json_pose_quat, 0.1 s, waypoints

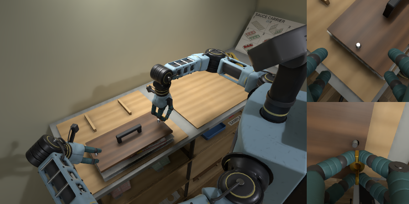R 443 -66 917, -1 0 -100, -25 -97 1, 0, tips 19 -8 129, 19 6 130, -19 6 130, -19 -9 130. L 583 266 940, 16 -55 -82, -96 -28 0, 80, tips 19 48 131, 19 -48 131, -19 -48 131, -19 47 131. Base. Camera 112 517 1562, 42 -64 -64, -86 -51 -4
{"right": {"position": [0.443, -0.066, 0.917], "rotation": [0.002, 0.992, -0.127, -0.003], "gripper": 0.000, "thumb": [0.019, -0.008, 0.129], "index": [0.019, 0.006, 0.130], "middle": [-0.019, 0.006, 0.130], "ring": [-0.019, -0.009, 0.130]}, "left": {"position": [0.583, 0.266, 0.940], "rotation": [0.182, 0.761, -0.574, 0.241], "gripper": 0.080, "thumb": [0.019, 0.048, 0.131], "index": [0.019, -0.048, 0.131], "middle": [-0.019, -0.048, 0.131], "ring": [-0.019, 0.047, 0.131]}, "base": [0.000, 0.000, 0.000]}

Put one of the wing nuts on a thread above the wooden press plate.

{"right": {"position": [0.443, -0.062, 0.913], "rotation": [0.000, 0.993, -0.122, -0.002], "thumb": [0.019, 0.008, 0.120], "index": [0.019, -0.022, 0.111], "middle": [-0.019, -0.021, 0.112], "ring": [-0.019, 0.018, 0.113]}, "left": {"position": [0.583, 0.265, 0.941], "rotation": [0.183, 0.759, -0.576, 0.242], "index": [0.019, -0.047, 0.131], "ring": [-0.019, 0.048, 0.131]}, "base": [0.000, 0.000, 0.001]}
